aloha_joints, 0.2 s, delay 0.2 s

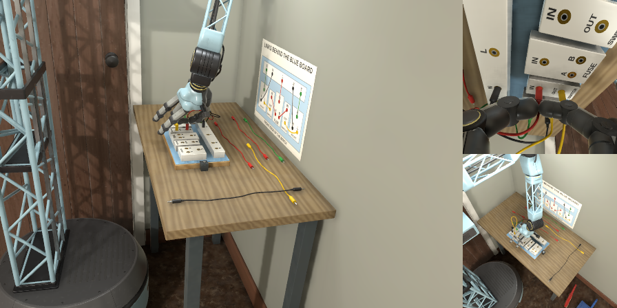R joints 0 81 -19 113 -87 -44 -117, 457 -33 80, -11 44 -89, -97 -24 0, 0, tips 0 -14 157, 30 108 169, 0 9 158, -30 110 168. Torso joints 901. Camera 265 -1342 616, 24 86 -44, 97 -23 8
[-0.003, 1.410, -0.329, 1.975, -1.520, -0.771, -2.037, 0.00, 0.000, -0.014, 0.157, 0.030, 0.108, 0.169, 0.000, 0.009, 0.158, -0.030, 0.110, 0.168, 0.901]

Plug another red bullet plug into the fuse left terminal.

[0.015, 1.291, -0.455, 2.051, -1.567, -0.875, -1.976, 0.09, 0.000, -0.020, 0.158, 0.030, 0.125, 0.157, 0.000, 0.018, 0.160, -0.030, 0.125, 0.157, 0.903]
